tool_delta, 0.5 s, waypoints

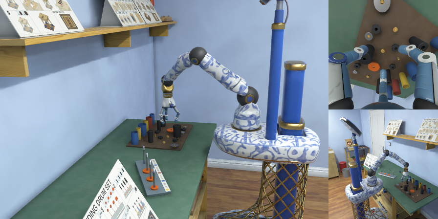R 10 632 1928, 1 100 -1, -96 1 29, 76, tips 0 -46 146, 40 23 146, -40 23 146. Base. Camera 772, -1 28 96, 100 3 0

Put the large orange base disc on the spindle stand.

R359524548499500489501t500500500i500500500m500500500 B500500500
